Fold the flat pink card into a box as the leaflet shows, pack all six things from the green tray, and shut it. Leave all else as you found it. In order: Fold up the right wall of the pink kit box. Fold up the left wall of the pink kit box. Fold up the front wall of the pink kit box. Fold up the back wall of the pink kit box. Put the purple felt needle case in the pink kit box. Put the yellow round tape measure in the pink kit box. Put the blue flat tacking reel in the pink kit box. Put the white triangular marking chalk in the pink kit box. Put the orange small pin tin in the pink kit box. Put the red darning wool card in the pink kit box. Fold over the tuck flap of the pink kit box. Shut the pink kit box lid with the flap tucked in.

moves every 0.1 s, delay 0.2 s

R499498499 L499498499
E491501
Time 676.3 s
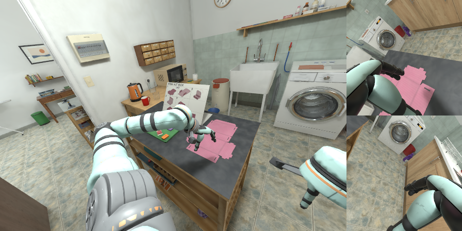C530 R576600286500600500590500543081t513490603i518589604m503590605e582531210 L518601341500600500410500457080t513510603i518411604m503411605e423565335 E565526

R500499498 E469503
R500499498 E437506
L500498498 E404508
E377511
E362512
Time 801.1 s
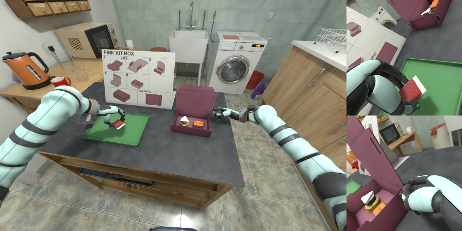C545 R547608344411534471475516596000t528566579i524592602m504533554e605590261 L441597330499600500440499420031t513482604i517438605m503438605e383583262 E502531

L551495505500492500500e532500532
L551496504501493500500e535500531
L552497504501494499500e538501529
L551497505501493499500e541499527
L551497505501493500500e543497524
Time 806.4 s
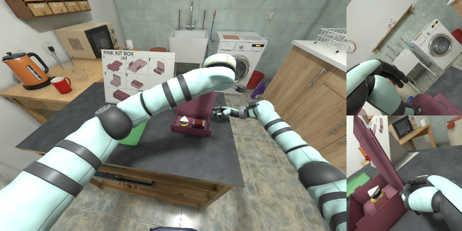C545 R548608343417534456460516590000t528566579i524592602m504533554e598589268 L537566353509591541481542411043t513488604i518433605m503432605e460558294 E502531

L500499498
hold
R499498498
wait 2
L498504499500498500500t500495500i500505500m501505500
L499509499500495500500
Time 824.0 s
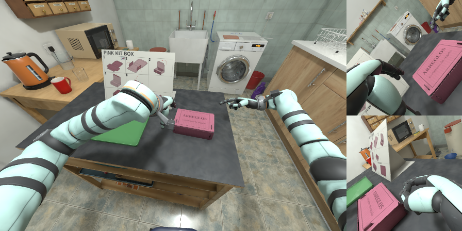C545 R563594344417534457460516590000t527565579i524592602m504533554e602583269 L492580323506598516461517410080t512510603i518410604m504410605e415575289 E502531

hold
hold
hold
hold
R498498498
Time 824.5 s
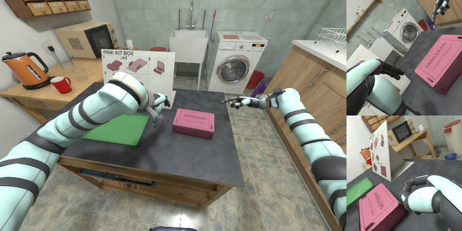C545 R564593343417534456460516590000t527565579i524592602m504533554e602582268 L488579322505599513460514410080t512510603i518410604m504410605e410572287 E502531

R498498498
hold
hold
hold
hold
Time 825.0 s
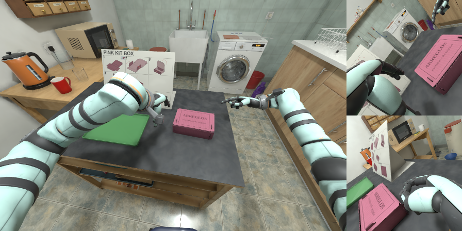C545 R563593343417534456460516590000t527565579i524592602m504533554e602582268 L488579323505599513460514410080t512510603i518410604m504410605e410572287 E502531

hold
hold
hold
hold
hold
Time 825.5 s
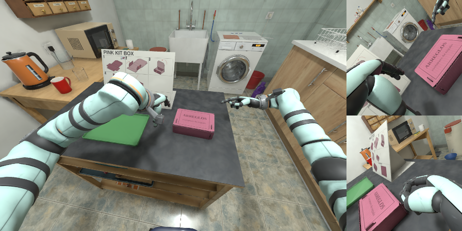C545 R563593343417534456460516590000t527565579i524592602m504533554e602582268 L488579323505599513460514410080t512510603i518410604m504410605e410572287 E502531

done
